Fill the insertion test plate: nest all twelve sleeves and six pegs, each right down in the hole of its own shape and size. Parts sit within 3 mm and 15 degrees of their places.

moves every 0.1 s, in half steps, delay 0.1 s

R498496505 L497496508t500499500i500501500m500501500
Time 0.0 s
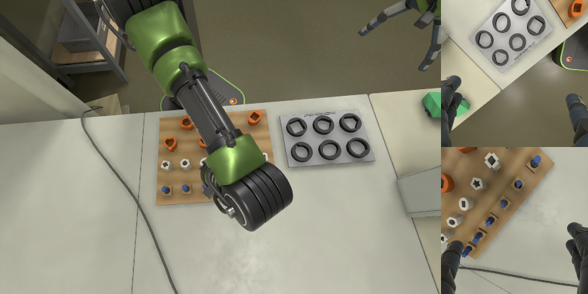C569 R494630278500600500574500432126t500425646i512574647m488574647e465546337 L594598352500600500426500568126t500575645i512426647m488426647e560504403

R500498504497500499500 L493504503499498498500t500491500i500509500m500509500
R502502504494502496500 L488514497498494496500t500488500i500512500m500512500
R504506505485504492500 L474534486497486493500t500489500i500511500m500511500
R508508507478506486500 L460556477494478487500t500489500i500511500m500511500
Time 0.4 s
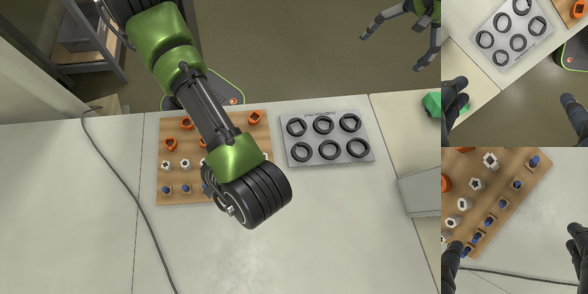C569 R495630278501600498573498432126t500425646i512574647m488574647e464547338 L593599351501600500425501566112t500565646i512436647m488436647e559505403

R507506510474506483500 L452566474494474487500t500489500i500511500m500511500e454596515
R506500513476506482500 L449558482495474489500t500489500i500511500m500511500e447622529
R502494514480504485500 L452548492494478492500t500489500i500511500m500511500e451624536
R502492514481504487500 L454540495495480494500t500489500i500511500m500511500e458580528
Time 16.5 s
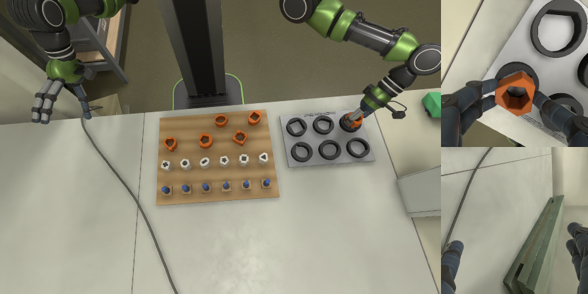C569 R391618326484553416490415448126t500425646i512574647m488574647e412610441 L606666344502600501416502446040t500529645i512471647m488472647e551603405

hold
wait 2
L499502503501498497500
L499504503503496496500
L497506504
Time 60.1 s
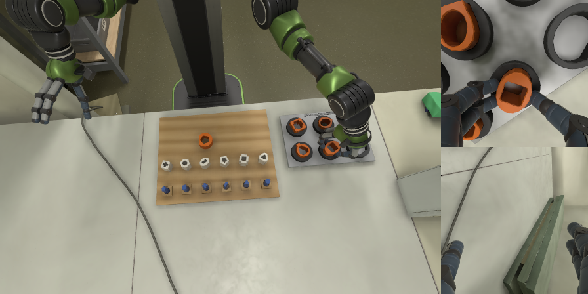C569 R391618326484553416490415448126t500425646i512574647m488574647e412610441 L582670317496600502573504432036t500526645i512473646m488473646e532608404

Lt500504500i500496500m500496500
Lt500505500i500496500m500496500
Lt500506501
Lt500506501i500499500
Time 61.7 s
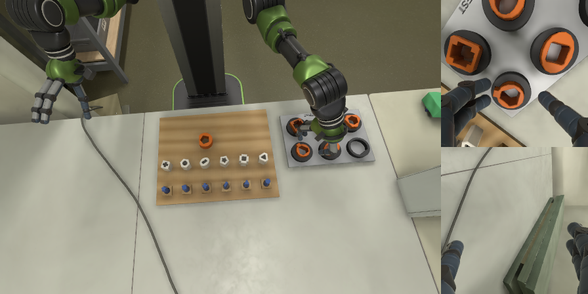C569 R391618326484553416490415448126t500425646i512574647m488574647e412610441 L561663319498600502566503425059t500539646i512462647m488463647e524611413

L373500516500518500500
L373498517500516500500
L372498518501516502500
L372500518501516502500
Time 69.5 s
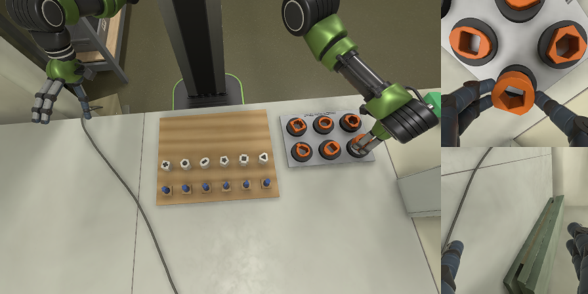C569 R391618326484553416490415448126t500425646i512574647m488574647e412610441 L606663320498600499570502571046t500531645i512469647m488468647e549593381

L501508502
hold
hold
hold
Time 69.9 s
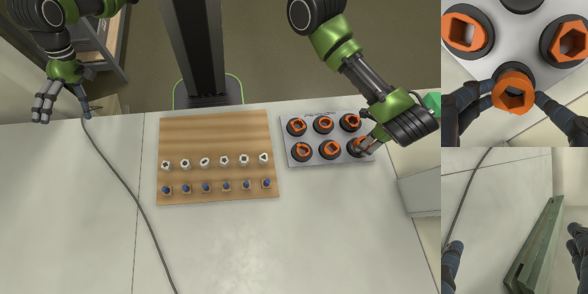C569 R391618326484553416490415448126t500425646i512574647m488574647e412610441 L607666320499600498567502574046t500531645i512469647m488468647e551591379

hold
L496496502
L496496500
hold
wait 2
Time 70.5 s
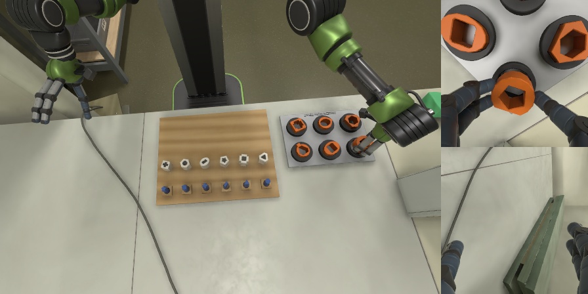C569 R391618326484553416490415448126t500425646i512574647m488574647e412610441 L607666320499600498567502574046t500531645i512469647m488468647e550591379

L499502503499502503500
L499506503497502504500
L499508503
L499506503
L499506503
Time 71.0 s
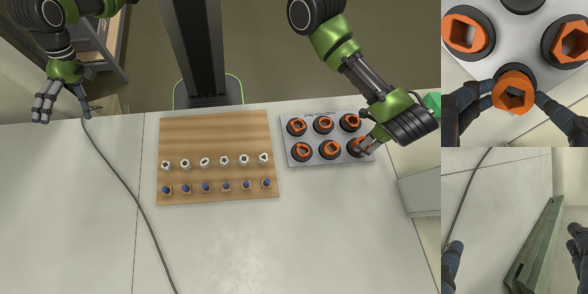C569 R391618326484553416490415448126t500425646i512574647m488574647e412610441 L607667320497600497567504574046t500531645i512469647m488468647e551591379

L499506503
L498508501
L498510501
L498510501
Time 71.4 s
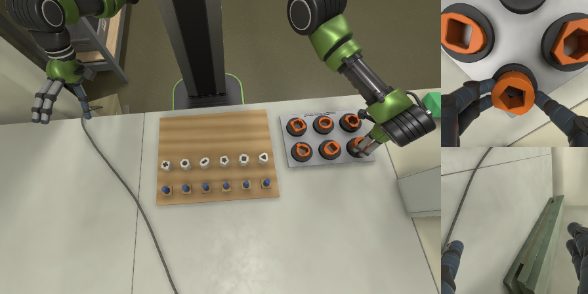C569 R391618326484553416490415448126t500425646i512574647m488574647e412610441 L607668320497600497567504574046t500531645i512469647m488468647e551591379

L497510504
hold
hold
hold
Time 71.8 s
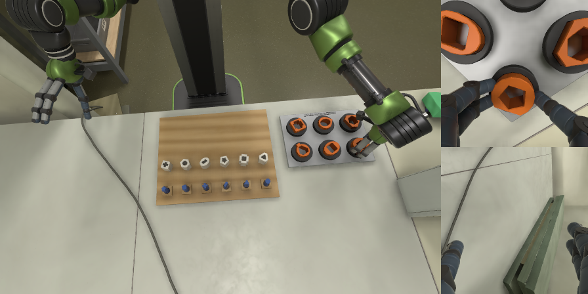C569 R391618326484553416490415448126t500425646i512574647m488574647e412610441 L607670320497600497567504574046t500531645i512469647m488468647e551591379

L498498501t500489498i500511498m500512498
Lt500496499i500504499m500504499
Lt500501500i500499500m500499500
Lt500502500i500498500m500498500
Lt500503500i500496500m500497500
Lt500504500i500496500m500496500
Lt500504500i500496500m500496500
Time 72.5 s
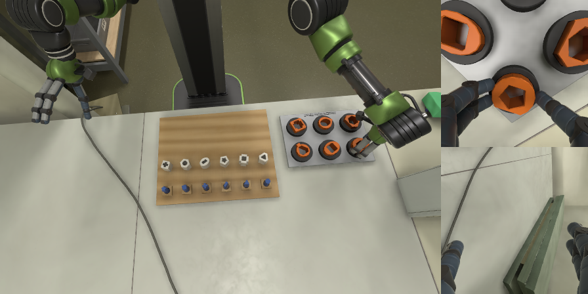C569 R391618326484553416490415448126t500425646i512574647m488574647e412610441 L607670320497600497567504574051t500534645i512467647m488466647e551590379

hold
L499496503m500499500
L499486503
L495472503500502500500
L471460498500510500500t500501500
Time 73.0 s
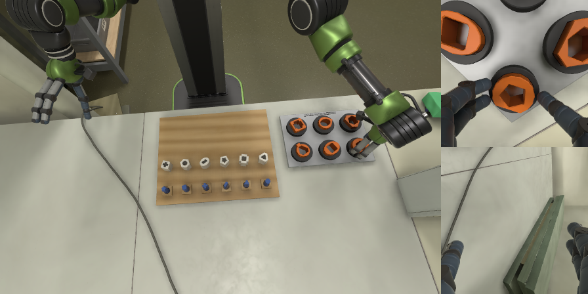C569 R391618326484553416490415448126t500425646i512574647m488574647e412610441 L607670320497600497567504574058t500538645i512463647m488463647e551591379

L441458497500520500500t500496500i500504500m500504500
L408468492500528500500t500495500i500505500m500505500
L387478491500532500500i500505500m500505500
L374490491502534499500t500495500i500505500m500505500
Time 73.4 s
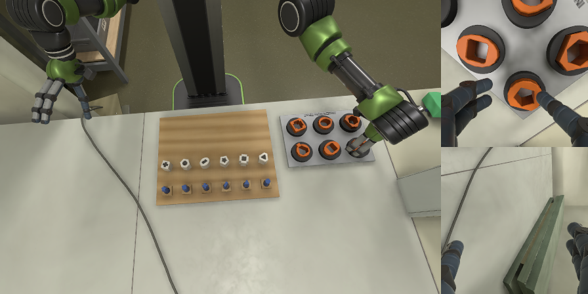C569 R391618326484553416490415448126t500425646i512574647m488574647e412610441 L599664319497600497574504567053t500535645i512465647m488465647e545596383

L370496491500536500500t500495500i500505500m500505500
L369498489500536500500t500499500i500501500m500501500
L369498489500536500500t500496499i500504499m500504499
L369498489500536500500t500498500i500502500m500503500
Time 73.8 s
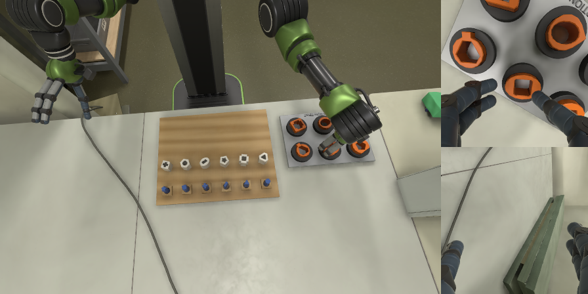C569 R391618326484553416490415448126t500425646i512574647m488574647e412610441 L577663317498600498586503550043t500530645i512470647m488470647e533602390

L370500491501536502500t500494499i500505499m500505499
L371500490501536502500t500489497i500509498m500509498
L371500488501536502500t500501500i500500501m500500501
L371500490500536500500t500504502i500497501m500497501
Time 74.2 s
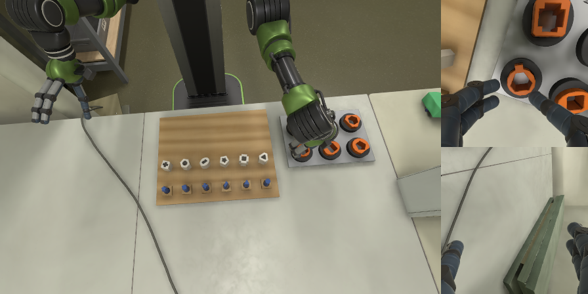C569 R391618326484553416490415448126t500425646i512574647m488574647e412610441 L555662314497600499595503531032t500524644i512475646m488475646e525605395

L369498489498536501500
L371498490499534503500t500503501m500498500
L371498490499534503500
L380500490501532502500
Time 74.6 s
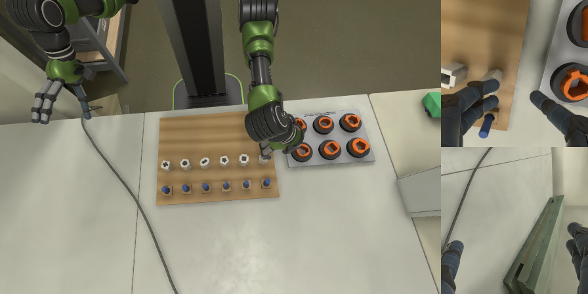C569 R391618326484553416490415448126t500425646i512574647m488574647e412610441 L532662312498600500599502510039t500528646i512473647m488473647e518606397

L392500491500530500500
L417500493501524502500
L441498497499516503500
L469498499499510503500
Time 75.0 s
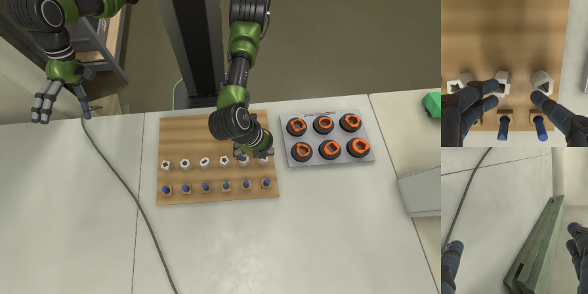C569 R390618326484553416490415448126t500425646i512574647m488574647e412610441 L513663310498600501600502492039t500529646i512472647m488473647e513606396

hold
hold
L500498500500500500500
hold
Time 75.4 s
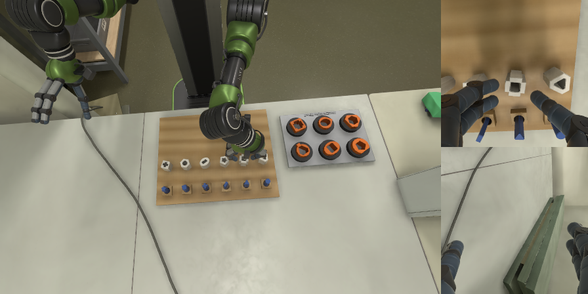C569 R390618326484553416490415448126t500425646i512574647m488574647e412610441 L509663310497600500599503488039t500529646i512472647m488473647e512606396

hold
hold
hold
L502500504
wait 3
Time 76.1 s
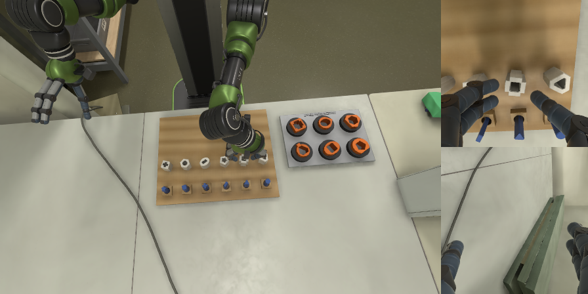C569 R390618326484553416490415448126t500425646i512574647m488574647e412610441 L509663310497600501599503488039t500529646i512472647m488473647e512606396

L502508504
L502516504
L502524504500498500500
L502524504
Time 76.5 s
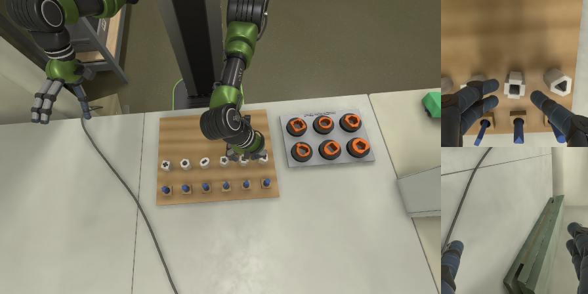C569 R390618326484553416490415448126t500425646i512574647m488574647e412610441 L509664310497600501599503488039t500529646i512472647m488473647e512606396

L501524502
L501522502
L501516502
hold
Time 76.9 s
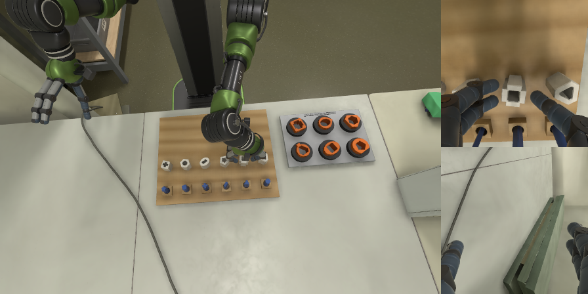C569 R390618326484553416490415448126t500425646i512574647m488574647e412610441 L510669310497600501599503489039t500529646i512472647m488473647e512606396

hold
Lt500496500i500504500m500504500
Lt500495500i500505500m500505500
Lt500495500i500505500m500505500
Lt500495500i500505500m500505500
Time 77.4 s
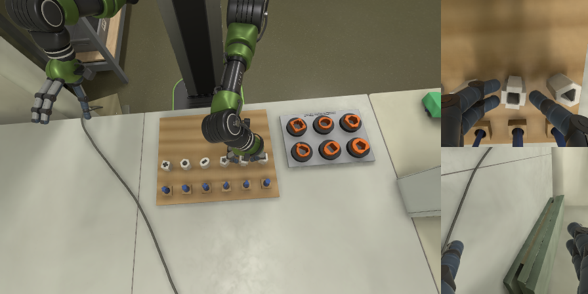C569 R390618326484553416490415448126t500425646i512574647m488574647e412610441 L510669310497600501599503489034t500526646i512475647m488475647e512606396

Lt500495500i500505500m500505500
Lt500499500i500505500m500502500
Lt500497499i500502499m500502499
Lt500492497i500505498m500506498
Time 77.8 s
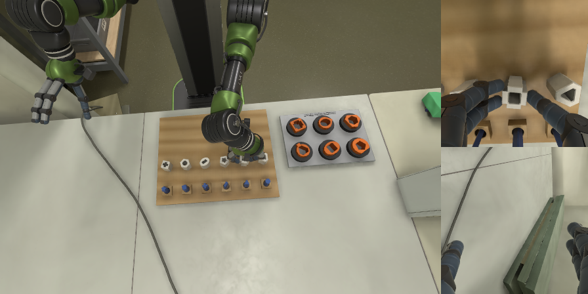C569 R390618326484553416490415448126t500425646i512574647m488574647e412610441 L510669310497600501599503489027t500523646i512479647m488478647e512606396

Lt500487495i500508497m500509497
Lt500486495i500509497m500510497
L500496500t500488496i500509497
L500486500t500491497i500507498
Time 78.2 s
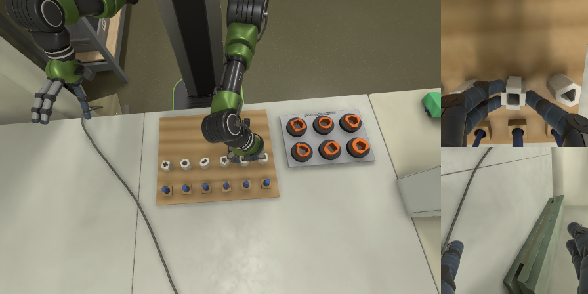C569 R390618326484553416490415448126t500425646i512574647m488574647e412610441 L510670310497600501599503489023t500520644i512481646m488478647e512606396

L504470503500498500500t500494498i500504499m500509497
L514450511500490500500t500493498
L530434521500484500500
L557436537500476500500t500492498
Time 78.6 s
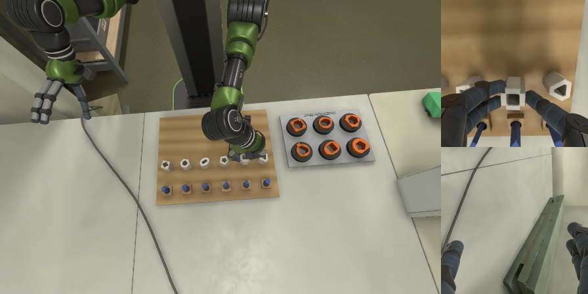C569 R390618326484553416490415448126t500425646i512574647m488574647e412610441 L511664311497600500600503492023t500520644i512481646m488479646e512606397

L582450552500472500500t500491497i500505498m500510497
L600470562500470500500t500489497i500506498m500511497
L607486567500470500500i500507498
L607496569500470500500
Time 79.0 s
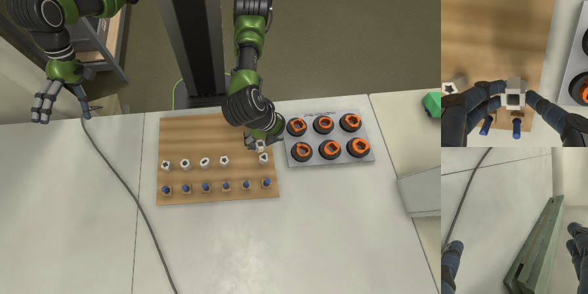C569 R390618326484553416490415448126t500425646i512574647m488574647e412610441 L524656319497600499600504508023t500520645i512482646m488479646e516608403

L607500569502470499500m500512496
L607500569502470499500
L607500567502472499500
L599504564499474498500
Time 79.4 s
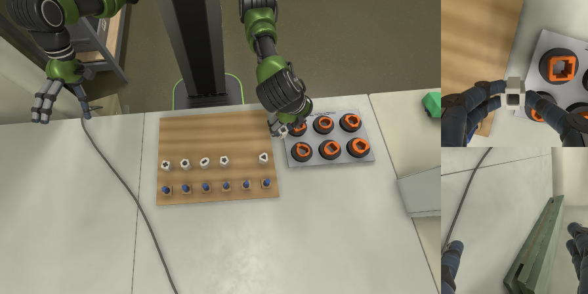C569 R391618326484553416490415448126t500425646i512574647m488574647e412610441 L543656331496600499597504525023t500520645i512482646m488479646e520610411

L586510557499476498500
L562518542499482498500
L539520526502488499500
L517516512502494499500
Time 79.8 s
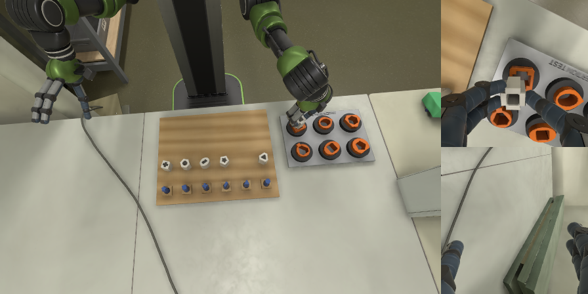C569 R391618326484553416490415448126t500425646i512574647m488574647e412610441 L557658340496600498592504538023t500520645i512482646m488479646e522611417

hold
hold
hold
L500500504497506499500
L500502504497512499500
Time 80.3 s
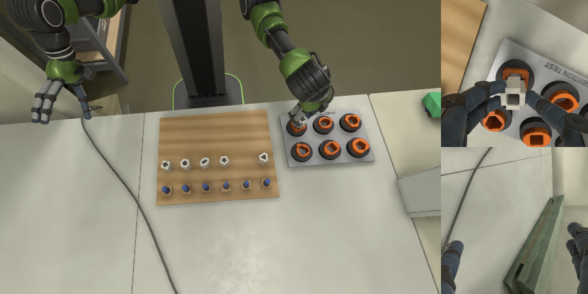C569 R391618326484553416490415448126t500425646i512574647m488574647e412610441 L558660341497600499592503540023t500520645i512482646m488479646e522611417

L500506504496516500500
L500506504496518500500
L500506504
L500506504
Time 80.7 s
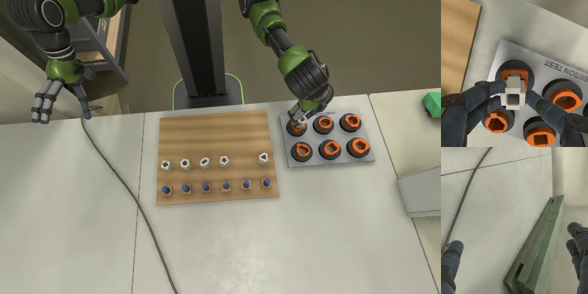C569 R391618326484553416490415448126t500425646i512574647m488574647e412610441 L558661341497600497595504532023t500520645i512482646m488479646e521612420

L501506502
L500506500
L500510500
L498514501
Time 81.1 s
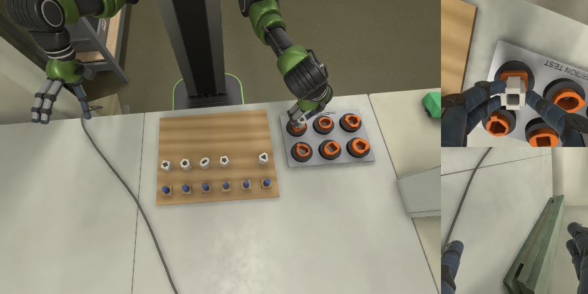C569 R391618326484553416490415448126t500425646i512574647m488574647e412610441 L558662341497600497595504529023t500520645i512482646m488479646e521612421

L499520503
L499524503
L501522502
L501516502
